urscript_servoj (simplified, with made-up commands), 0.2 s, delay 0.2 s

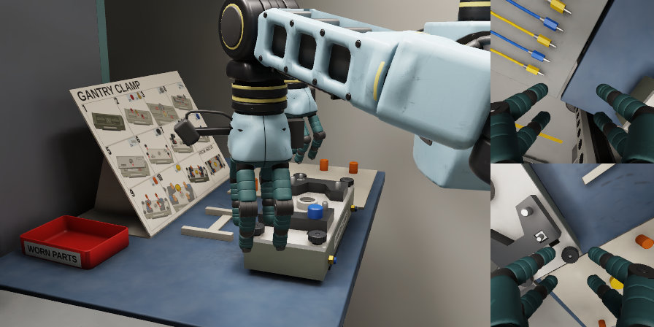R joints 91 50 -83 130 -82 99 -61, 340 -144 122, -4 -5 -100, 78 -62 0, 35, tips 19 -26 131, 19 25 131, -19 26 131, -19 -26 131. L joints 120 90 -106 135 -80 100 -25, 327 317 148, 0 0 -100, 34 -94 0, 52, tips 18 34 131, 19 -34 131, -19 -34 131, -19 34 131. Torso joints 681. Base. Camera 225 847 370, 21 -94 -26, -98 -22 0
right: servoj([1.5957, 0.8642, -1.4548, 2.2612, -1.4383, 1.7238, -1.0645])
right: rq_move(176)
right: set_thumb([0.019, -0.026, 0.131])
right: set_index([0.019, 0.025, 0.131])
right: set_middle([-0.019, 0.026, 0.131])
right: set_ring([-0.019, -0.026, 0.131])
left: servoj([2.1016, 1.5785, -1.8457, 2.3553, -1.3916, 1.7489, -0.4331])
left: rq_move(136)
left: set_thumb([0.018, 0.034, 0.131])
left: set_index([0.019, -0.034, 0.131])
left: set_middle([-0.019, -0.034, 0.131])
left: set_ring([-0.019, 0.034, 0.131])
set_torso([0.681])
set_base([0.000, 0.000, 0.0000])

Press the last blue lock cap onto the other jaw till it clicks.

right: servoj([1.5212, 1.2470, -1.4550, 2.2057, -1.5657, 1.7025, -1.9034])
right: set_thumb([0.019, -0.025, 0.131])
right: set_middle([-0.019, 0.025, 0.131])
right: set_ring([-0.019, -0.025, 0.130])
left: servoj([2.1013, 1.5759, -1.8461, 2.3547, -1.3926, 1.7493, -0.4315])
left: set_ring([-0.019, 0.035, 0.131])
set_base([0.000, 0.000, -0.0001])
